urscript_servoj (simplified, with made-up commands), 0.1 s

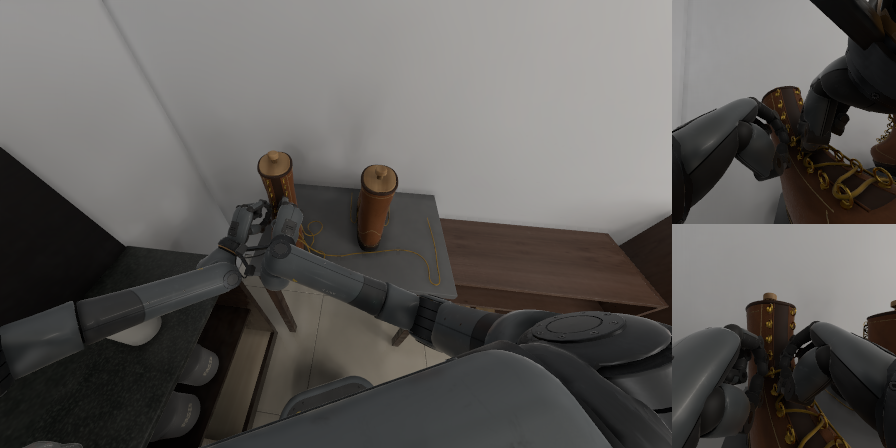R joints 23 11 -47 100 120 75 -70, 620 11 144, 86 10 -50, 45 -62 65, 0, tips 16 40 108, 24 49 109, 6 44 66, -13 42 58. L joints 48 54 -84 99 93 47 -10, 627 46 140, 59 -72 -37, -47 7 -88, 0, tips 16 -41 109, 24 -52 110, 6 -45 65, -13 -42 58. Torso joints 634. Base. Camera 124 -21 630, 62 -17 -76, -27 -96 0
right: servoj([0.3955, 0.1954, -0.8259, 1.7385, 2.0866, 1.3061, -1.2244])
right: rq_move(255)
right: set_thumb([0.016, 0.040, 0.108])
right: set_index([0.024, 0.049, 0.109])
right: set_middle([0.006, 0.044, 0.066])
right: set_ring([-0.013, 0.042, 0.058])
left: servoj([0.8462, 0.9437, -1.4621, 1.7342, 1.6210, 0.8217, -0.1763])
left: rq_move(255)
left: set_thumb([0.016, -0.041, 0.109])
left: set_index([0.024, -0.052, 0.110])
left: set_middle([0.006, -0.045, 0.065])
left: set_ring([-0.013, -0.042, 0.058])
set_torso([0.634])
set_base([0.000, 0.000, 0.0000])

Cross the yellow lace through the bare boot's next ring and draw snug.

right: servoj([0.3959, 0.1947, -0.8254, 1.7372, 2.0858, 1.3067, -1.2230])
right: set_thumb([0.017, 0.035, 0.107])
right: set_index([0.025, 0.057, 0.109])
right: set_middle([0.006, 0.043, 0.074])
right: set_ring([-0.013, 0.040, 0.066])
left: servoj([0.8463, 0.9456, -1.4639, 1.7313, 1.6165, 0.8230, -0.1704])
left: set_thumb([0.018, -0.046, 0.105])
left: set_index([0.024, -0.046, 0.106])
left: set_middle([0.006, -0.045, 0.066])
